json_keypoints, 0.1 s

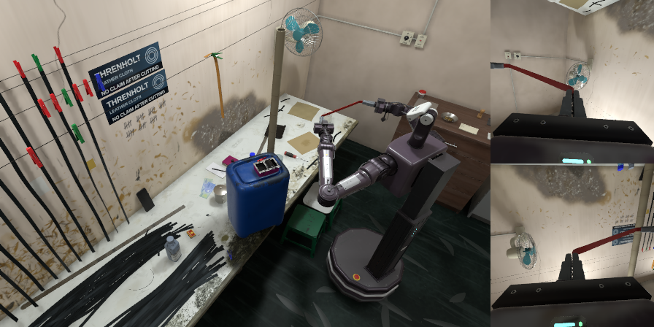R 544 -182 589, 82 57 0, -57 82 1, 2. L 543 181 590, 82 -57 0, 57 82 0, 2. Base. Camera -550 1394 1706, 61 -38 -69, -52 -86 1
{"right": {"points": [445.2, -251.0, 589.2, 549.9, -191.4, 588.9, 537.6, -173.6, 589.0]}, "left": {"points": [444.6, 249.2, 590.6, 549.3, 189.5, 590.1, 536.9, 171.8, 590.1]}, "base": [0.0, 0.0, 0.000]}

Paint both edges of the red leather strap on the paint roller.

{"right": {"points": [444.7, -251.1, 590.4, 549.5, -191.7, 590.5, 538.0, -175.0, 590.6]}, "left": {"points": [444.8, 250.5, 590.3, 549.4, 190.8, 590.4, 538.0, 174.3, 590.5]}, "base": [-40.0, 41.9, 0.001]}
